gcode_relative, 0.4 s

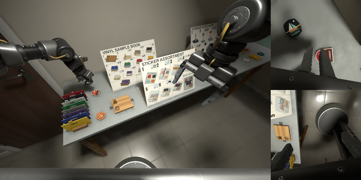R 357 -190 341, -3 15 -99, -75 -65 -8, 110. L 643 323 103, 27 -3 -96, -36 -93 -8, 16. Base. Head 0 50. Camera 127 0 617, 64 0 -77, 0 -100 0

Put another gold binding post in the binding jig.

T2 G91 G1 X55.9 Y83.0 Z2.6 A-1.9 B-4.7 C20.4 S15.6
